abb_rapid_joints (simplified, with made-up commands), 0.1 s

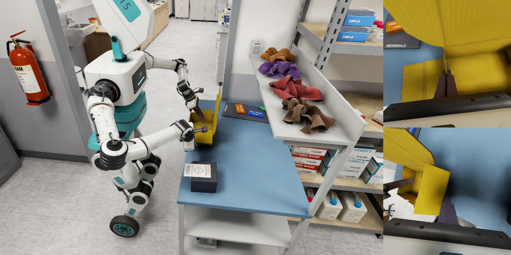R joints 72 61 -85 114 -86 51 -138, 444 -128 865, 16 57 -81, 13 -82 -56, 0. L joints 67 43 -85 124 -139 86 -98, 469 150 840, 50 1 -87, 2 -100 0, 2. Torso joints 337. Base. Camera 521 -1021 1621, -9 81 -58, 99 12 2
T_ROB_R: MoveAbsJ [71.7,60.8,-84.8,113.7,-86.0,50.6,-138.5], v10, fine, tool0;
T_ROB_R: g_MoveTo 0.0;
T_ROB_L: MoveAbsJ [67.0,43.3,-85.0,124.2,-139.4,85.9,-97.5], v10, fine, tool0;
T_ROB_L: g_MoveTo 2.0;
Set_torso [336.5];
Set_base [0.0,0.0,0.0];

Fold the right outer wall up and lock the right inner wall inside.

T_ROB_R: MoveAbsJ [69.6,59.7,-82.3,109.1,-78.3,48.4,-146.8], v200, fine, tool0;
T_ROB_R: g_MoveTo 40.0;
T_ROB_L: MoveAbsJ [66.5,43.4,-85.5,123.6,-140.1,85.1,-97.6], v30, fine, tool0;
T_ROB_L: g_MoveTo 0.0;
Set_base [0.1,0.1,0.0];
